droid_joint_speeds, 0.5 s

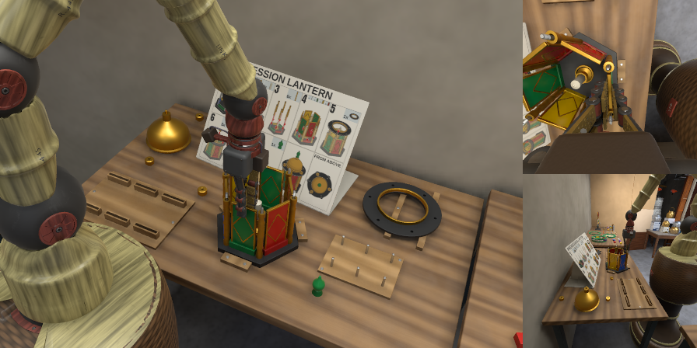R joints 13 -3 40 114 -1 28 68, 417 -88 150, 0 -1 -100, -99 -17 0, 5. Torso joints 244. Base. Camera -234 -559 929, 64 42 -65, 58 -81 4

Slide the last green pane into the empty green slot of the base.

[0.00, 0.01, 0.00, -0.01, 0.00, 0.00, -0.01, 1.00, 0.000, 0.000, 0.000, 0.000]
